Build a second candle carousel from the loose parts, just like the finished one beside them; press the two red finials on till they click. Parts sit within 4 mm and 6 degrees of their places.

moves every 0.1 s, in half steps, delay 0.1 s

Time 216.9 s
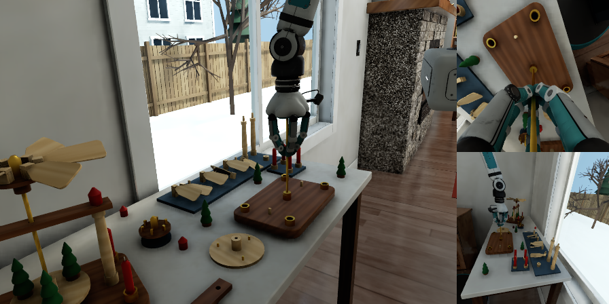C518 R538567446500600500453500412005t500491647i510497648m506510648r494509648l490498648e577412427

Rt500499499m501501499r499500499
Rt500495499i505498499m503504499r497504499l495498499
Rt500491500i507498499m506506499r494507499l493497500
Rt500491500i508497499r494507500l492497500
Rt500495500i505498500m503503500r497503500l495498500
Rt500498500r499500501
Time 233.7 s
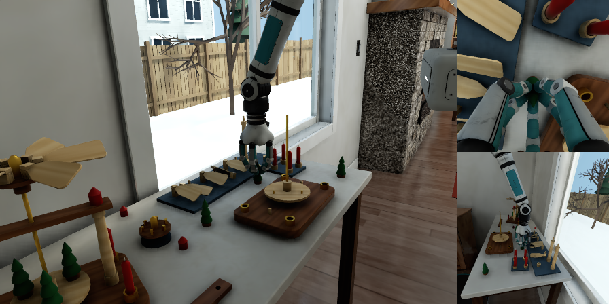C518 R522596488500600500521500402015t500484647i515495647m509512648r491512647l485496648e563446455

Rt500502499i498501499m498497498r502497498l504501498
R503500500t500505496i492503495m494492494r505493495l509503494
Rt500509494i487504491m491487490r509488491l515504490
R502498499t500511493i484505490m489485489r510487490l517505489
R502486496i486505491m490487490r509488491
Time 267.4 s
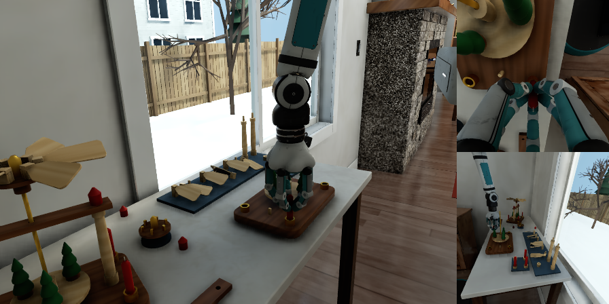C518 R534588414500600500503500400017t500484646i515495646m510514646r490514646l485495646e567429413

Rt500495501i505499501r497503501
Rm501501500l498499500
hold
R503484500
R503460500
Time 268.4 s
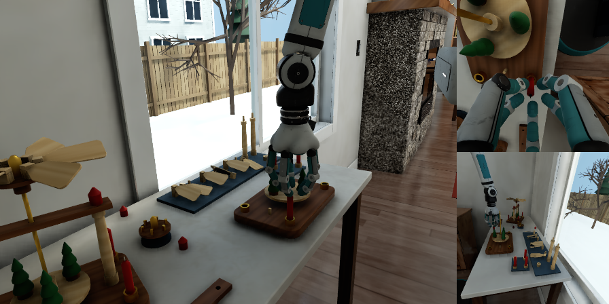C518 R537578416500600500503500400029t500477647i522493647m513518646r486518647l478493646e574421414

R575474554
R584474573
R579478586
R556486595
R524494606
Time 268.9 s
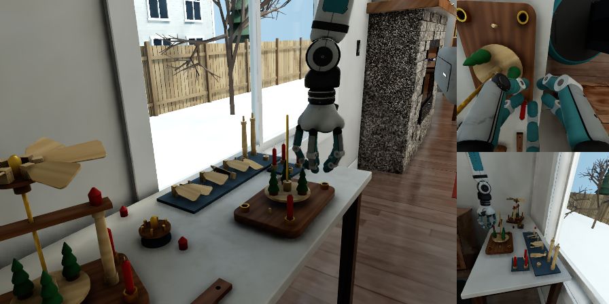C518 R556572434500600499503499400029t500477647i522493647m513518646r486518647l478493646e585413425

R494500612502498499500
R471504614
R459506615
R459506615
R462506615
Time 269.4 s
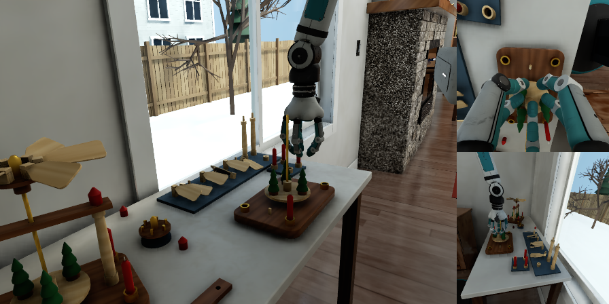C518 R551573465500600499504499400029t500477647i522493647m513518646r486518647l478493646e587417442

R466506615
R470510617
R473514617
R476520615
R481526614
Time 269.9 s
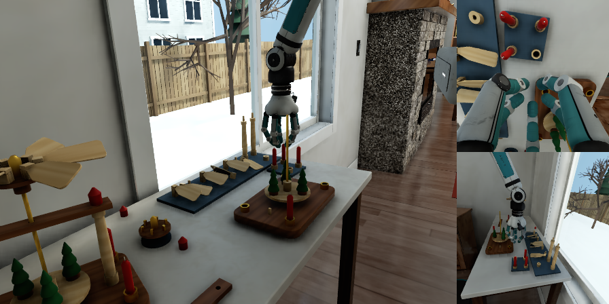C518 R541577497500600499504499400029t500477647i522493647m513518646r486518647l478493646e585428457

R489522589
R497510541
hold
hold
R500496497501500502500
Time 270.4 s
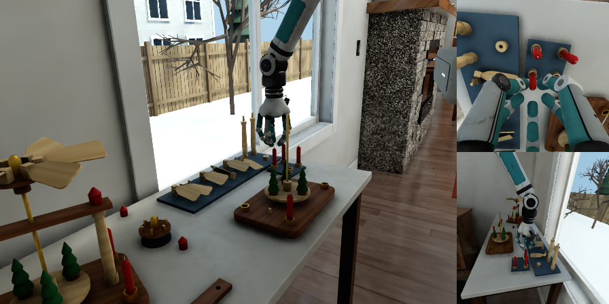C518 R539580512500600500504500400029t500477647i522493647m513518646r486518647l478493646e584438467

hold
hold
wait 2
R500498497
hold
hold
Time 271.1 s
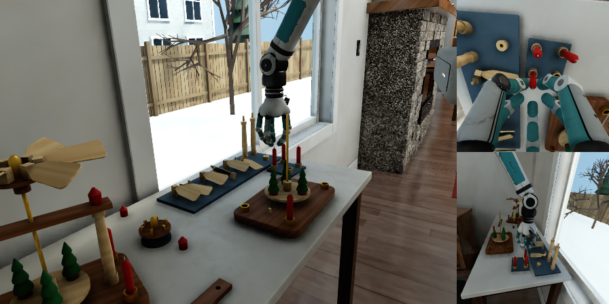C518 R539580512500600500504500400029t500477647i522493647m513518646r486518647l478493646e584438466

hold
R502522499
R502546499
R502552499
R502542499
R502524499
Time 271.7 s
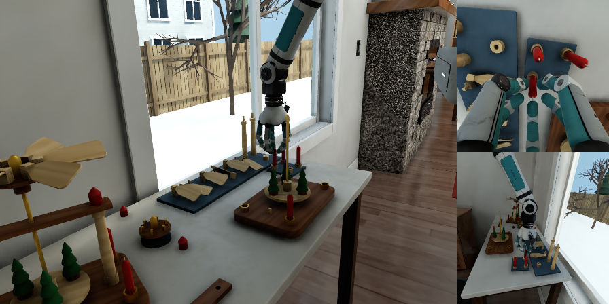C518 R539587512500600500504500400029t500477647i522493647m513518646r486518647l478493646e582443468

hold
hold
hold
R502498499t500502500i497500500m499499501r502499500l501500501
Rt500506500i494501500m498496501r504496500l504501501
Rm497496500l504502500
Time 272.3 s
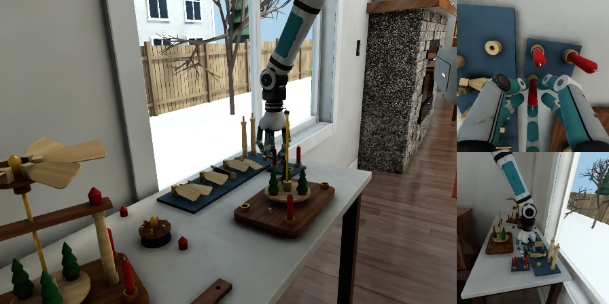C518 R539592511500600500504500400029t500477647i522493647m513518647r487518647l478493647e581446469

Rt500506500i494502500m496495500r503495500l506502500
Rt500506499i494502499m496495499r503495499l506502499
Rt500506500i494502500m496495500r503495500l506502500
Rt500505500i494502500m496495500r503495500l506502500
Rt500499500i496501500m498497500r501500500l505502500
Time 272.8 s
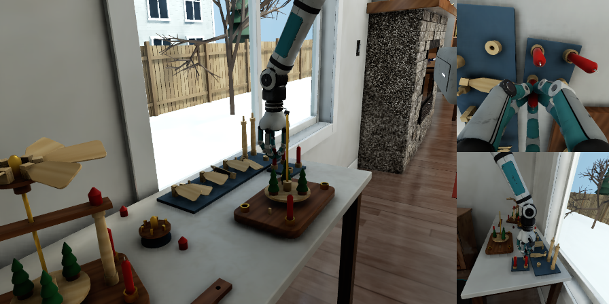C518 R539592511500600500504500400012t500487647i513496648m508512647r491512647l486495647e581446469

Rt500502498i496501498m498497498r502498498l503501498
Rt500507496i491503494m495492494r506493495l508503495
Rt500511494i486505490m492488491r509488491l513504491
Rt500512494i483506489m490486490r510486490l516505490
R502494499
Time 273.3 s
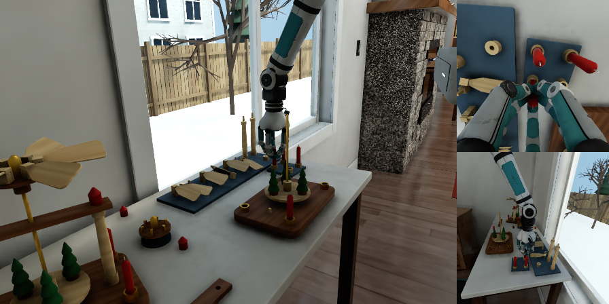C518 R539592511500600500504500400009t500488646i511496647m507510647r492511647l488496647e581446469

R502478499
R500462497i484505490
R499466488
R494478475
R482484451
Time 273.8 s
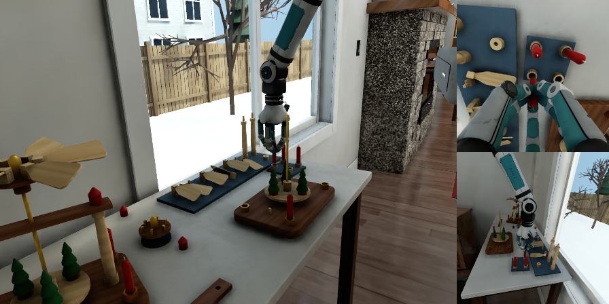C518 R539586510500600500504500400009t500488646i511496647m507510647r492510646l488496647e582441467

R472486426
R467488406
R465488395
R463488389
R461490390
